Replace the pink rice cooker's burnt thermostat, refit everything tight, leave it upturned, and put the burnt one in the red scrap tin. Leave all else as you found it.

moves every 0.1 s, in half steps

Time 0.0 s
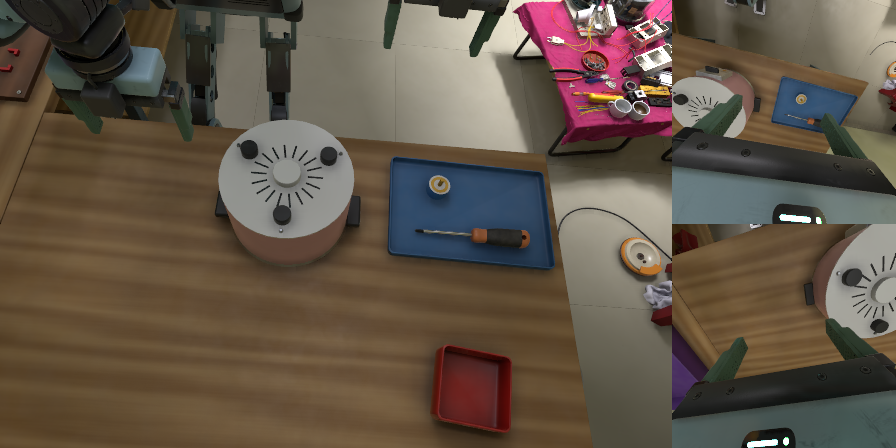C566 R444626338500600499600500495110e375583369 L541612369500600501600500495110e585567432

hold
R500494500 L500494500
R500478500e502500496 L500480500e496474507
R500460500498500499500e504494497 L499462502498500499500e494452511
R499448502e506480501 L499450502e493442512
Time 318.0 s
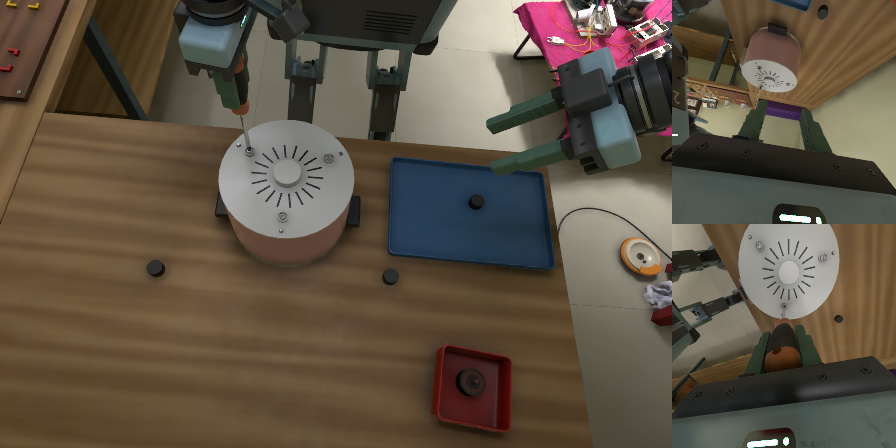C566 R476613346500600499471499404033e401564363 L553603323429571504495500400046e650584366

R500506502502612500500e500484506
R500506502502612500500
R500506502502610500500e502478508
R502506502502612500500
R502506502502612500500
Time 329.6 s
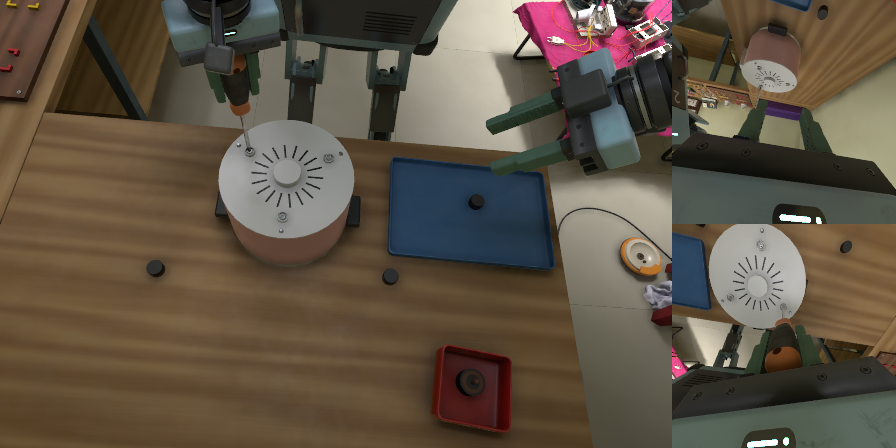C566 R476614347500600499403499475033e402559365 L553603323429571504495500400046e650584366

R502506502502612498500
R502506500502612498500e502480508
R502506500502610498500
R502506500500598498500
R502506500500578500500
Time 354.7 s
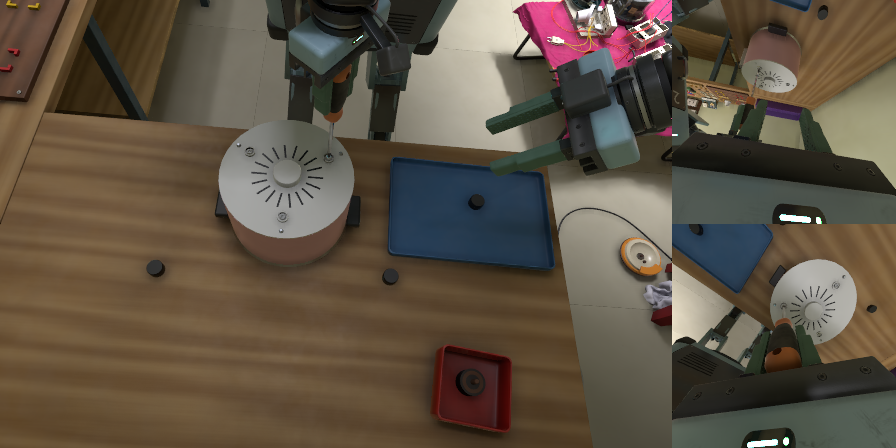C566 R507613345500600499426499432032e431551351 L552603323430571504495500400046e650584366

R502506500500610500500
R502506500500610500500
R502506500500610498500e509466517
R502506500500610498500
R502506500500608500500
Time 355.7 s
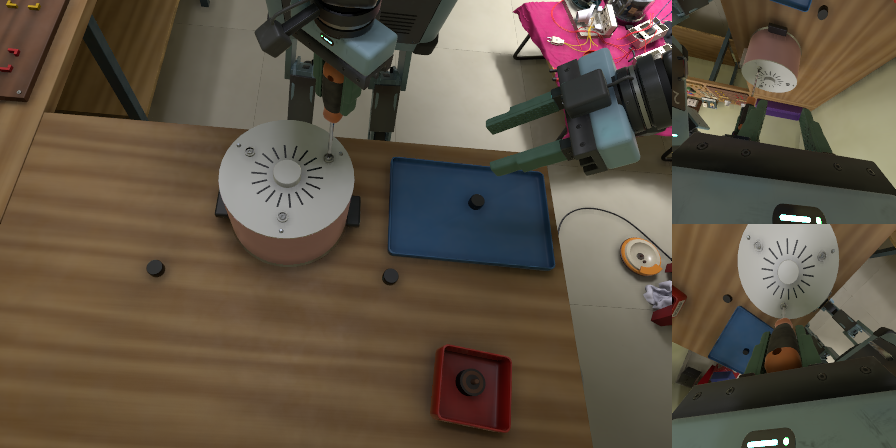C566 R508613345500600499426501567032e435537358 L552603323430571504495500400046e650584366

R500506500500500500500
hold
R500496500
R500488500500496500500
R500486500500470500500e496500502
R500494502500440500500e494514492
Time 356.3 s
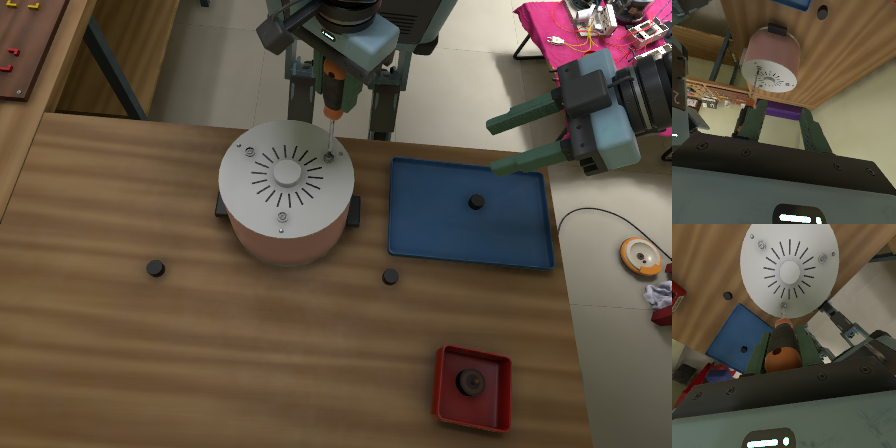C566 R508611345500600499420500560032e435536358 L553603323429571504495500400046e650584366

R500498500500416500500
R498500500500400500500
R498500500500392500500e489534481
R498500500500390500500
R498500500500392500500
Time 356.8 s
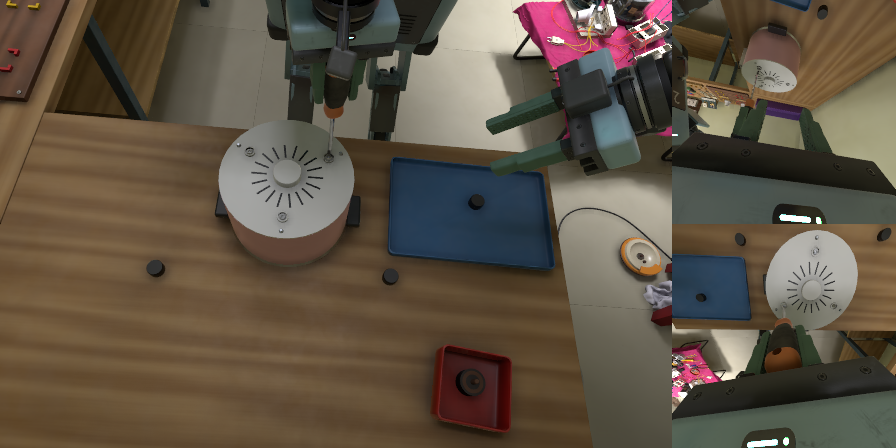C566 R507611345500600499404500471032e432545353 L553603323429571504495500400046e650584366

R498502500500392500500e493530486
R498500498500390500500
R498500500500392500500
R500498500500390500500e497526488
R500500498500390500500
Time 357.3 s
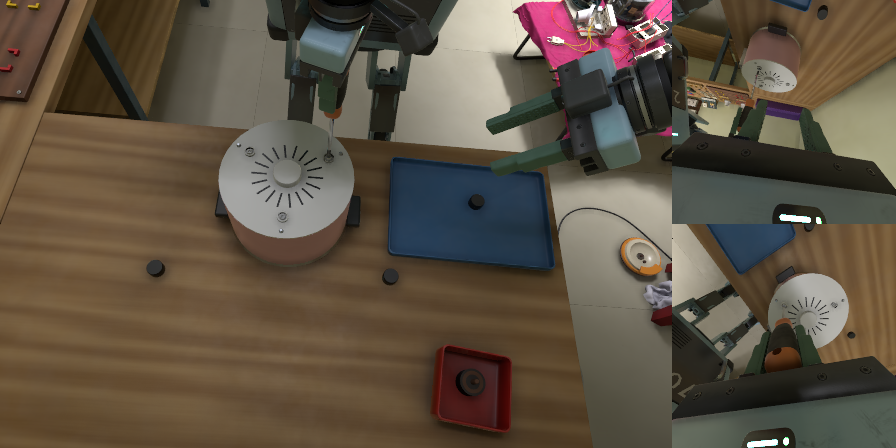C566 R507611345500600499476499403032e430554349 L553603323430571504495500400046e650584366

R500500498500392500500
R500502498500390500500
R500500498500390500500e501524490
R500500498500392500500
R502500500500392500500
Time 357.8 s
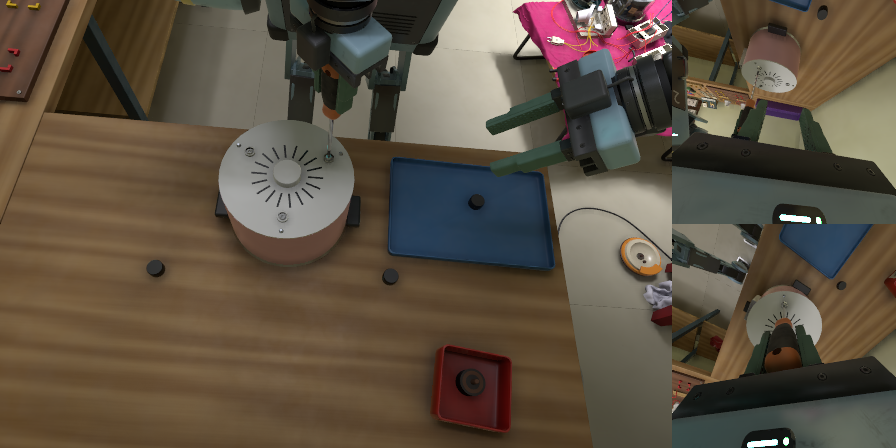C566 R507611344501600499572499430032e430562346 L553603323430571504495500400046e650584366

R502500500500390500500e508522492
R502500498500390500500
R502500498500390500500
R502500500498392500500
R502498500498394500500e506514496
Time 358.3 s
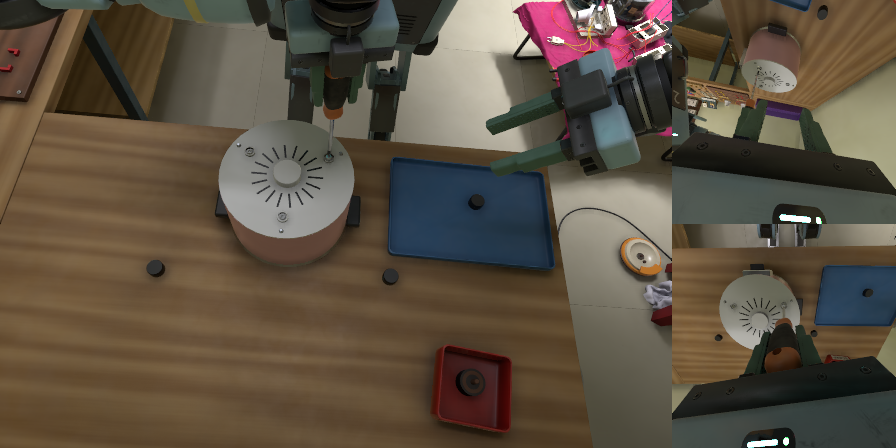C566 R507611344500600499596500526032e431569344 L553603323430571504495500400046e650584366

R502500502500406502500
R500502500500426500500
R500512500500458500500
R500516500500492500500
R500512500500528500500
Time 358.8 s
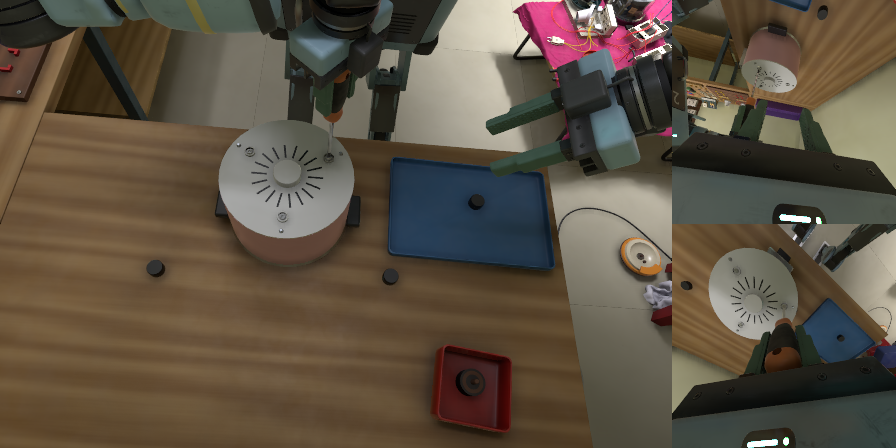C566 R508613344500600499569500573032e432573343 L553603323430571504495500400046e650584366

R500504500500560500500
R498504500500586500500
R498504500500602500500e492476506
R498504500500610500500
R498504500500612500500
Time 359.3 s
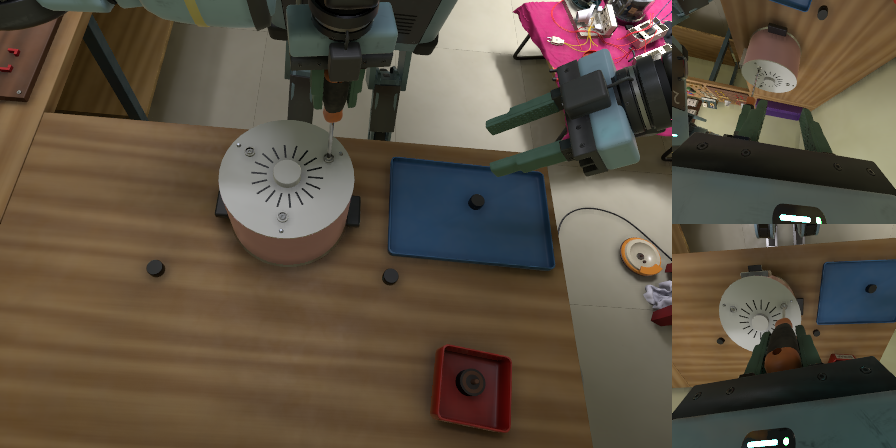C566 R507613344500600499600500501032e431568344 L553603323429571504495500400046e650584366

R498504500500612500500
R498504500500612500500e492474508
R498504502500612500500
R498504502500612500500
R498504502500610500500
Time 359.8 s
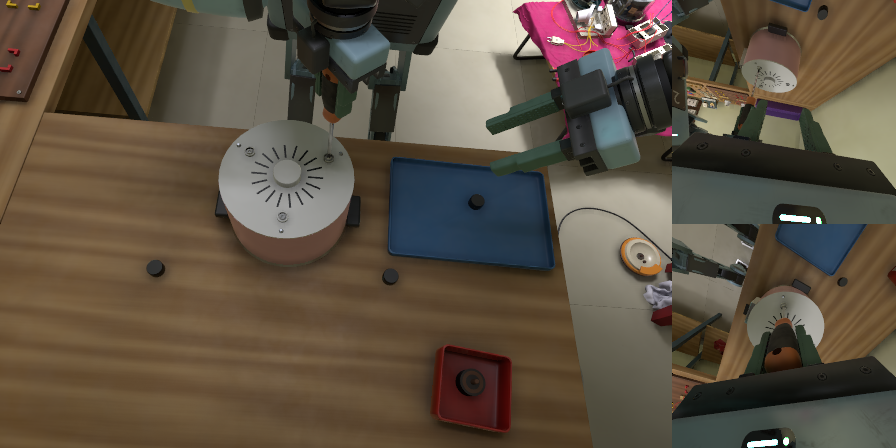C566 R507613345500600499551499414032e430562346 L553603323429571504495500400046e650584366

R500504502500610500500e498474508
R500504502500610500500
R500504502500612500500e503468512
R500504502500610500500
R502504502500610500500
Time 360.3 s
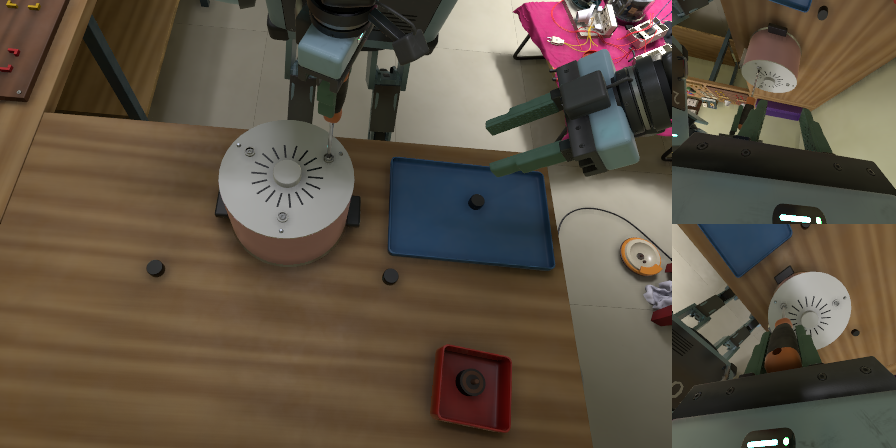C566 R507613345500600499452499412032e430555349 L553603323430571504495500400046e650584366

R502504502500610500500
R502504502500612500500e505468514
R502506500500612500500
R502506500500610500500
R502506500500608498500e507468516
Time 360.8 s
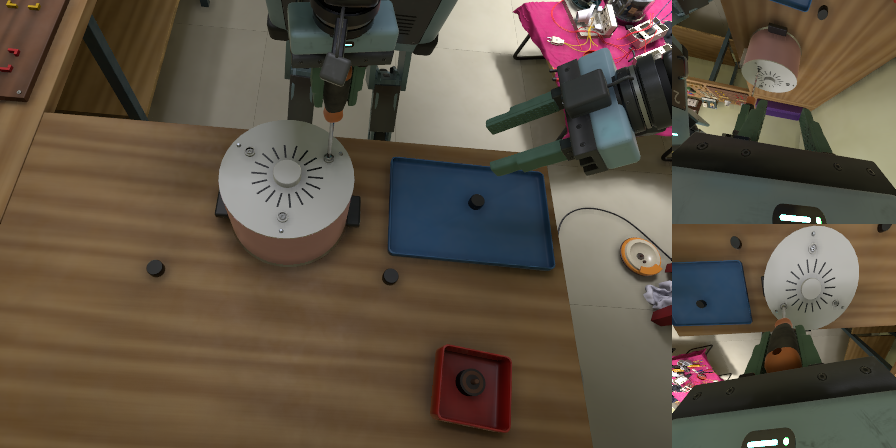C566 R507613345500600499400500498032e432547352 L553603323429571504495500400046e650584366

R502506500500608498500
R502506500500594500500
R502506498500574500500
R500506498500544500500
hold
